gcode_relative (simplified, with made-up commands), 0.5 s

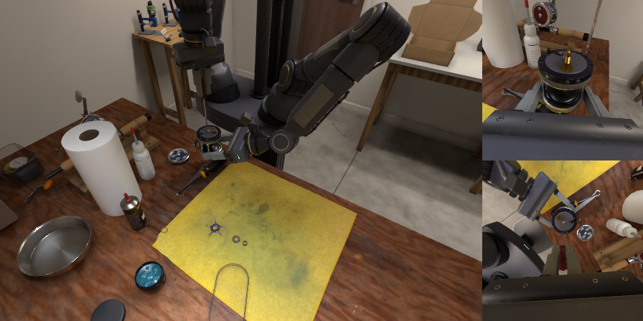R 395 74 247, 0 0 -100, 89 -46 0, 11. L 412 99 73, 30 -89 -34, -95 -32 0, 69. Base. Camera 863 514 594, -60 -41 -69, -56 83 0

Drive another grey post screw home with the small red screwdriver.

T1 G91 G1 X-3.7 Y-0.5 Z0.3 A0.1 B0.2 C64.5 S0.0
T2 G91 G1 X0.0 Y0.0 Z0.0 A0.0 B0.0 C0.0 S59.4
